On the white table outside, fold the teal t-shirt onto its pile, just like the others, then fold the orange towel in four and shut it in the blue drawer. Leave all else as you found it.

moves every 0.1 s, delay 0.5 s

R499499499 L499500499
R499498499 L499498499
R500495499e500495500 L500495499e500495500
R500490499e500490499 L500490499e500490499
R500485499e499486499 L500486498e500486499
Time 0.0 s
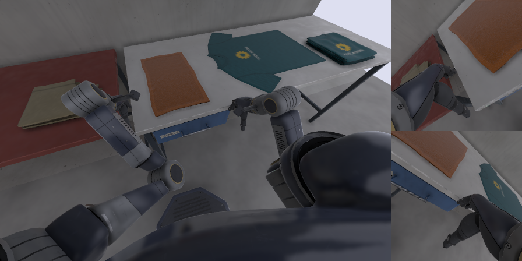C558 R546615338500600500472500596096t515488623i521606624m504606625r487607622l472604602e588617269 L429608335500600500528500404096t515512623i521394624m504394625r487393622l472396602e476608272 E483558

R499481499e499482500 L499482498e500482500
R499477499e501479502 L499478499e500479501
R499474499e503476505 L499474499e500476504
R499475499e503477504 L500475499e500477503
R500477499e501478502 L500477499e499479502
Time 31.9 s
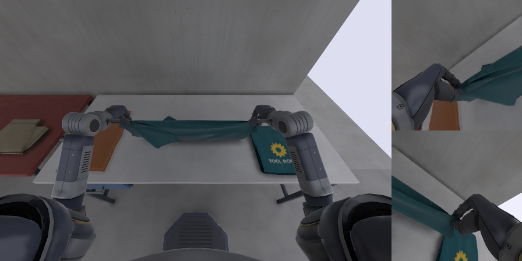C552 R570613353501596527500473596001t516536624i521552626m507552626r488547622l473587610e596617256 L420613353500596527500527404001t516463625i521447627m507448626r487451622l472451609e403618253 E500552

R498474491503500500500 L498474491504500500500
R499475491503500500500m498487493e511487508 L498474491504500500500e489489502
R499475491503500500500e511486507 L498474491503500500500e488487502
R499474491503500500500t505540478i498474487e509486508 L498475491503500500500e490488504
R499474491503500500500i497473487m504489494e509487510 L498475491503500499500e491489504
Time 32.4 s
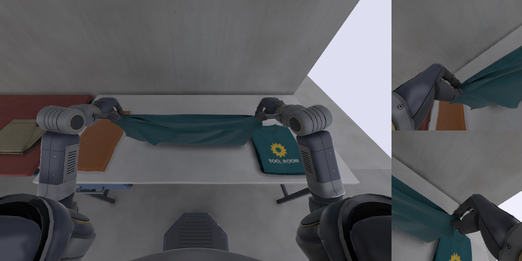C552 R569598348500594534500466594001t516536624i521552626m507553626r488547622l473587610e600613259 L418598348500594533500533406001t516463625i521447627m507448626r487451622l472451609e398613255 E500552

R498474491503500500500e509486510 L498474491503500500500e489488505
R498474491503500500500m502488494e508485510 L498474491504500500500e490487504
R499475491504500500500m497487493e508485509 L499474491504500500500
R499475490504500500500 L498474490503500500500
R499474490503500500500 L498474490503500500500
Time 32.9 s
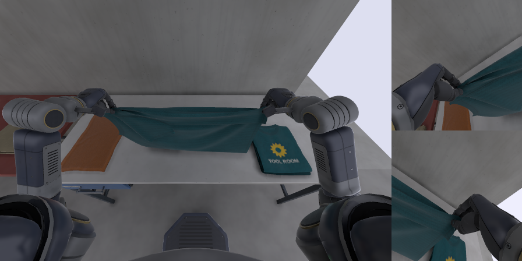C552 R568585344500592539500461592000t516537624i521553626m502550625r488547622l473587610e605607263 L417586345500592539500539408001t516463625i521447627m507448626r487451622l472451609e394608256 E500552

R499474491503500500500t504540478 L498475491504500500500
R499475491503500500500 L498475492504500500500
R499475491503500501500m502488493 L498474491503500500500
R499476492503500500500t504540477 L498476491503500500500
R499485494502500500500 L499485494
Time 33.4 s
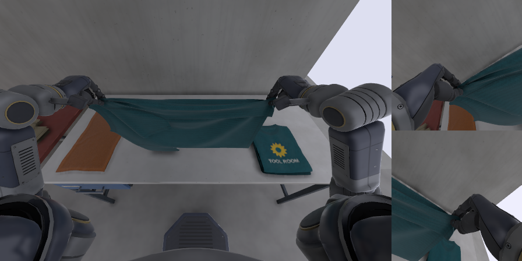C552 R567571340500589545500455589000t517537624i522553626m504550626r488547622l473587610e609598268 L416571340500590545500545410001t516463625i521447627m507448626r487451622l472451609e388601258 E500552

R500495497t504541477i496472486
hold
hold
Rm503489494
hold
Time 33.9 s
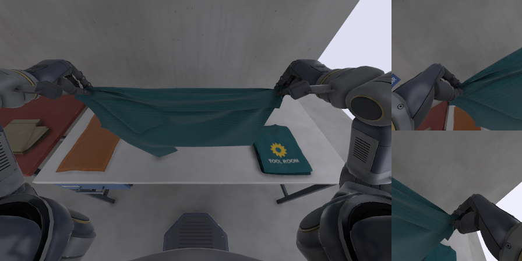C552 R566558336500587550500450587000t517538624i522553626m502549625r488547622l473587610e613588274 L415558337500587550500550413001t516463625i521447627m507448627r487451622l472451609e384593261 E500552

R501499498
Rm500487493
hold
hold
Rm502488493
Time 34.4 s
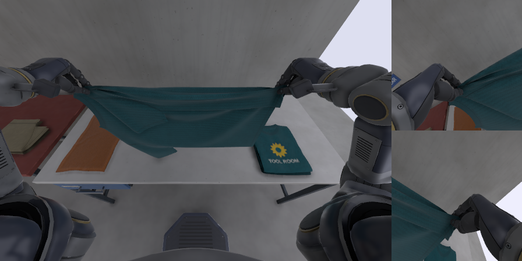C552 R566558336500587550500450587000t518538624i522553626m504549626r488547622l473587610e613587274 L415557337500587550500550413001t516463625i521447627m507448627r487451622l472451609e383592261 E500552

hold
hold
hold
hold
hold
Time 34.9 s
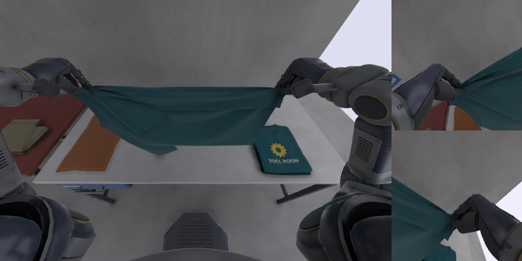C552 R566557336500587550500450587000t517538624i522553626m503549626r488547622l473587610e613587274 L415557337500587550500550413001t516463625i521447627m507448627r487451622l472451609e383592261 E500552

hold
hold
hold
hold
hold
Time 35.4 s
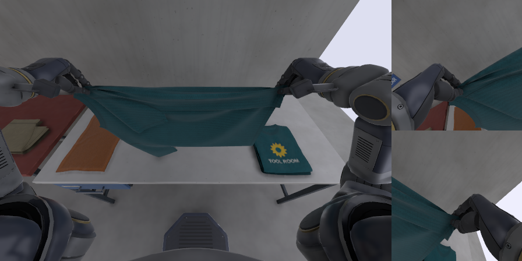C552 R566557336500587550500450587000t517538624i522553626m502549625r488547622l473587610e613587274 L415558337500587550500550413001t516463625i521447627m507448627r487451622l472451609e383592261 E500552

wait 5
R501500493 L500500493
R501501487 L500500487e498502491
R501501484 L500500484
R500500484e504499493 L500500484
R500500485e506496491 L500501485
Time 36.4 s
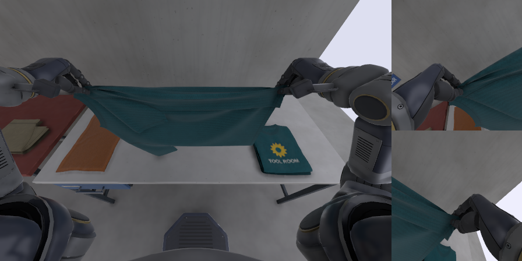C552 R566557336500587550500450587000t517538624i522553626m502549625r488547622l473587610e613587274 L415557337500587550500550413001t516463625i521447627m507448627r487451622l472451609e383592261 E500552

R500501486e507495489 L500501486
R501501486e508495488 L500501486
R501500485e507495488 L500500485
R501500485e506495488 L500500485
R500501486e506496488 L500500486
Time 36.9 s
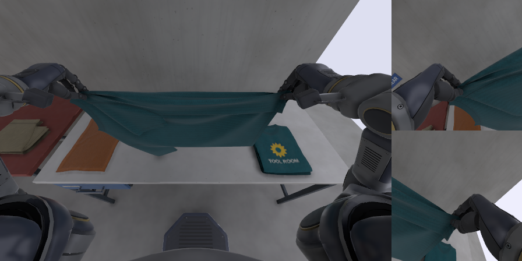C552 R566558330500586550500450586000t517538624i522553626m502549625r488547622l473587610e614588271 L415558330500586550500550414001t516463625i521447627m507448627r487451622l472451609e383593257 E500552

R500502491e505497489 L500502491
R500502497e504498490 L500503497
R500503499 L500503499
R501503499 L500503499
R501503499 L500503499
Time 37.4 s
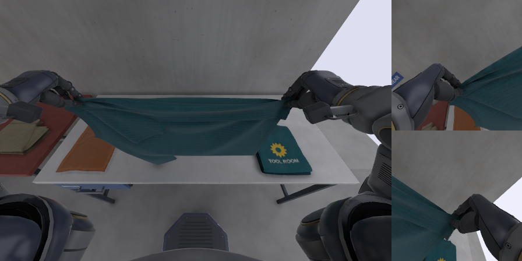C552 R566559322500587550500450587000t517538624i522553626m502549625r488547622l473587610e618586265 L415559323500586550500550414001t516463625i521447627m507448627r487451622l472451609e383595253 E500552

R500504500 L500504500
R500508506 L500508506
R500513513 L500512513
R500515517499500500500 L500514517
R500514518 L500515518499500500500
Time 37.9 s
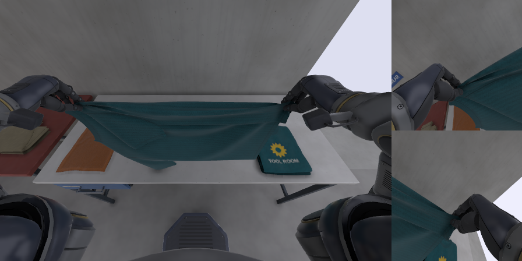C552 R566561321500587550500450587000t517538624i522553626m502549625r488547622l473587610e619586260 L415561322500587550500550413001t516463625i521447627m507448627r487451622l472451609e384597251 E500552

R500514517 L500515517
R501514516 L500514516
R501514515500500500500e493511498 L500514516500500500500
R500514516e495509498 L500514516
R501514517499501500500 L500514516500500500500
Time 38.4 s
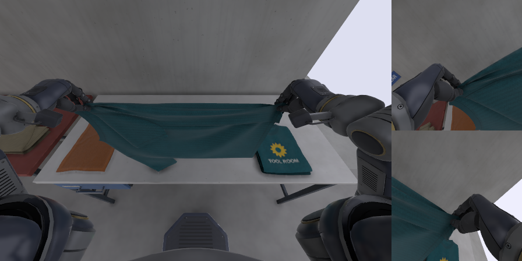C552 R566567328500587549500451587000t517538624i522553626m502549625r488547622l473587610e616592260 L415567328500587550500550413001t516463625i521447627m507448627r487451622l472451609e388603252 E500552

R500514515 L500513515
R500508509 L500508509
L500502502500500500500
hold
hold
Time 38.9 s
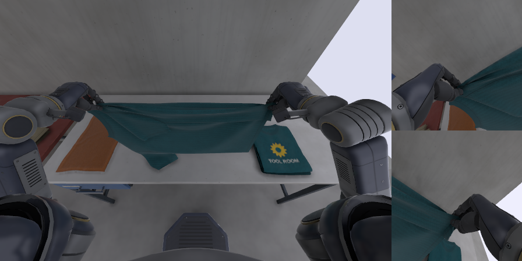C552 R566575338500588548500452588000t517538624i522553626m502549625r488547622l473587610e612599259 L415575338500587548500548413001t516463625i521447627m507448627r487451622l472451609e393608254 E500552

hold
hold
hold
R500499499
hold
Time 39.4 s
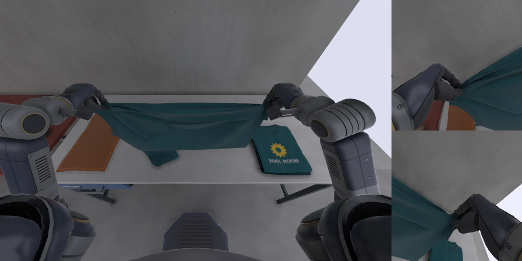C552 R566578341500588548500452588000t517538624i522553626m502549625r488547622l473587610e611601260 L415579342500588548500548412001t516463625i521447627m507448627r487451622l472451609e395610255 E500552

hold
R500505506 L500505506e500500500
R500512515 L500512514e504503500
R500515518 L500515518499500500500e507505503
R500515517499500500500 L500515518e507505505
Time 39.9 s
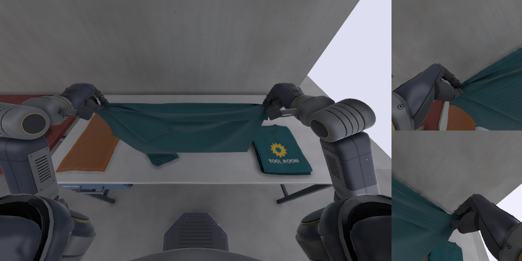C552 R566578341500588548500452588000t517538624i522553627m502549625r488547622l473587610e611601260 L415579342500588548500548412001t516463625i521447627m507448627r487451622l472451609e395610255 E500552

R500515516 L500514517
R500514516 L500514516
R500514516500500500500 L499514516500500500500
R500514517 L500514516
R501514517500500500500 L500514517
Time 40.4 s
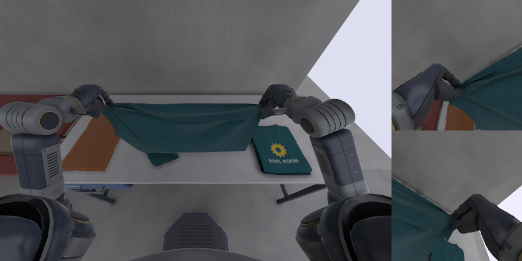C552 R566584348500588547500453588000t517538624i522553627m502549625r488547622l473587610e608604260 L415584348500588547500547412001t516463625i521447627m507448627r487451622l472451609e397612255 E500552

R501515516499500500500 L500514517500500501500
R500514516 L500514516499500500500
R500514517 L500514516
R500514517e497500505 L500514517
R500514516500500500500 L500514517500500501500
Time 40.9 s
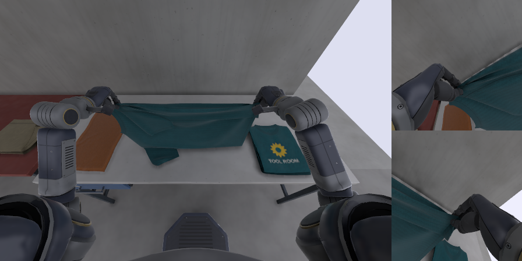C552 R566592358500589546500454589000t517538624i522553627m502549625r488547622l473587610e605607262 L415592358500589546500546411001t516463625i521447627m507448626r487451622l472451609e400614258 E500552

R501514516 L499514516
R501514517499500501500 L500514516500500500500e499497507
R500514517 L500514517
R500514517500500500500 L500514517499499500500
R500514516 L499514516
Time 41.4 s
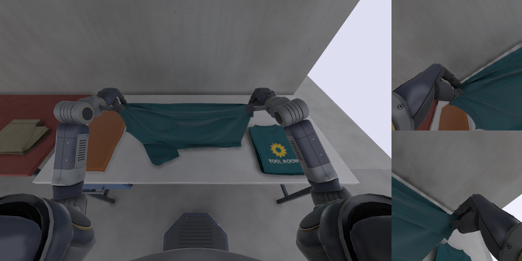C552 R566601368501589545500455589000t517538624i522553627m502549625r488547622l473587610e602609264 L415601368500589545500545411001t516463625i521447627m507448626r487451622l472451609e402615261 E500552

R500514516500500500500 L500513516500500500500
R501514516 L500513516
R501514517 L500514517500500500500
R500514517499500500500e497495512 L500514517
R500513517e498494512 L500514517500500500500
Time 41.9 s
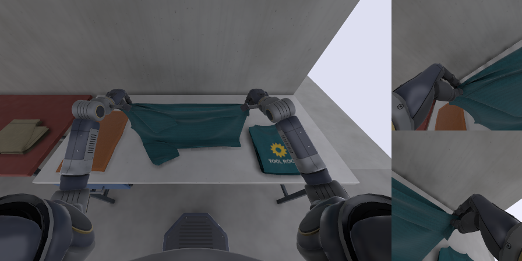C552 R566609378500590544500456590000t517538624i522553627m502549625r488547622l473587610e600609268 L415609378500590544500544410001t516463625i521447627m507448626r487451622l472451609e403614265 E500552

R501513516e496496512 L500514516
R501513515500501500500e495497511 L500513515500500500500
R501507509 L500507509
R500501502
R500499498
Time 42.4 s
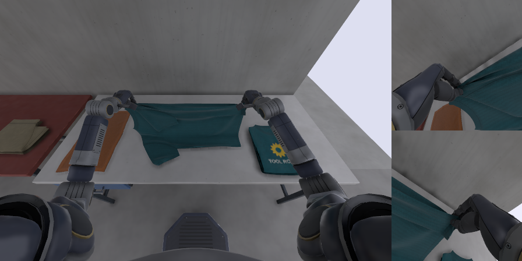C552 R566618388500591542500458591000t517538624i522553627m502549625r488547622l473587610e598608273 L415618388500590543500543410001t516463625i521447627m507448626r487451622l472451609e404612270 E500552

hold
hold
hold
hold
hold
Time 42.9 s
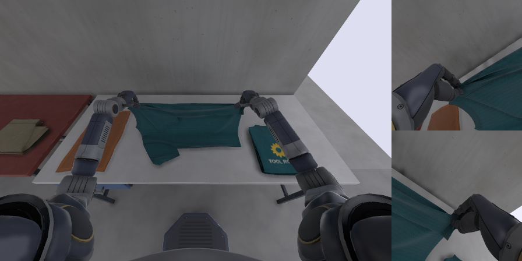C552 R566622393500591542501458591000t517538624i522553627m502549625r488547622l473587610e596606277 L415622394500590543500543410001t516463625i521447627m507448626r487451622l472451609e405611274 E500552

hold
hold
hold
hold
hold
hold
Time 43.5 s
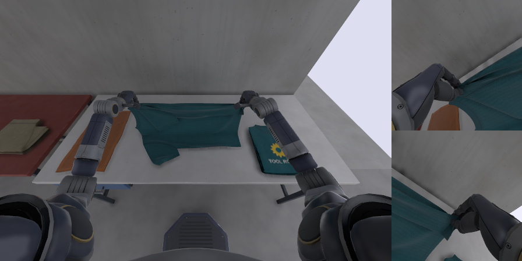C552 R566622393500591542501458591000t517538624i522553627m502549625r488547622l473587610e596606277 L415622394500590543500543410001t516463625i521447627m507448626r487451622l472451609e405611274 E500552

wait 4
R500500490 L500500490
R500501482 L500502482
R501502478 L500502478
R501502479 L500502479
R500507481 L500507481
R500513482500500500500 L500512483
R501515483 L500514483
R500514483501500500500 L501514483501500500500e506509482
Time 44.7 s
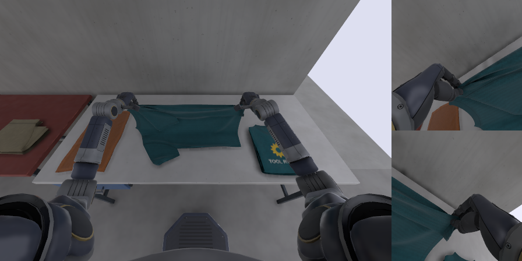C552 R566623389500591542501458591000t517538624i522553627m502549625r488547622l473587610e596609274 L415623390500590543500543410001t516463625i521447627m507448626r487451622l472451609e406613270 E500552

R500513483 L501514483e507509482
R500514482 L500514482
R500514483501500500500e494509481 L500514482
R500514483e493508480 L500514483501500500500
R501514483e489509480 L500514484
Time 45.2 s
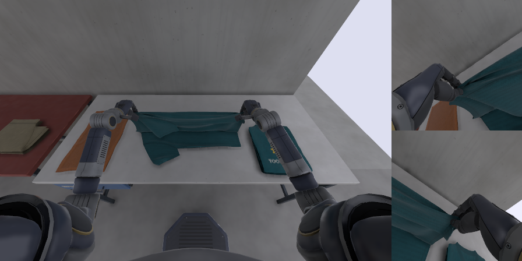C552 R566629379500590543501457590000t517538624i522553627m502549625r488547622l473587610e593617261 L415629379500590543500543410001t516463625i521447627m507448626r487451622l472451609e410620259 E500552

R501514483e487510480 L500514483
R500514483501500500500e487509480 L500513483
R500514483e487508479 L500514483501500500500
R500514483e486507480 L500514483
R500513483e485506480 L500514482
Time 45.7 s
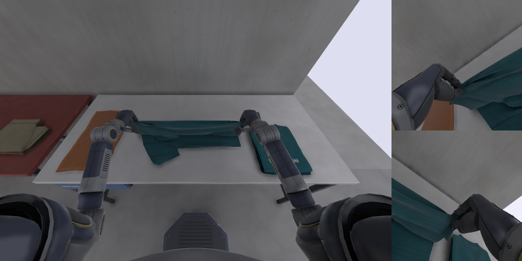C552 R566636371500590544501456590000t517538624i522553627m502549625r488547622l473587610e589622252 L415636371500590544500544410001t516463625i521447627m507448626r487451622l472451609e415625251 E500552

R500513483501500500500e487504480 L500514482
R501514483e491502480 L500514483501500500500
R501514483e500498481 L500514483
R500514483500500500500e509494483 L500513483
R501514483e519490484 L500513483501501500500
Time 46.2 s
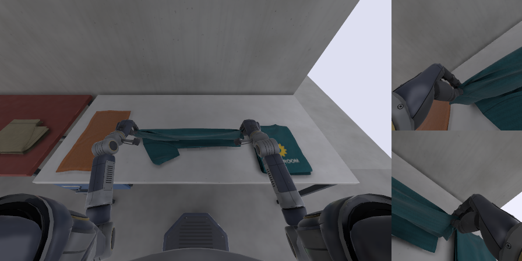C552 R566644362500589545501455589000t517538624i522553627m502549625r488547622l473587610e581627240 L415644363500589546500546411001t516463625i521447627m507448626r487451622l472451609e426630242 E500552

R501514482501500500500e529485487 L500514483
R500514482e533482490 L501514483e533499502
R500514483e530481494 L501514483e526498500
R500514483500500501500e526482496 L500514483501500500500e521497498
R499514483e522483496 L498515482
